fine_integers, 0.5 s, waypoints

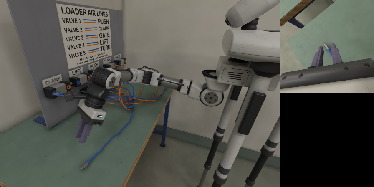R 650 477 133, 19 45 -87, 92 -39 0, 22. Base. Camera 304 758 503, 36 -82 -44, -91 -41 2
65023,47700,13294,-23313,-15440,-6126,2242,0,0,0

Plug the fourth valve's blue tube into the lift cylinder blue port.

63981,48290,5395,-20324,-18420,-5315,2242,-3,-1,0
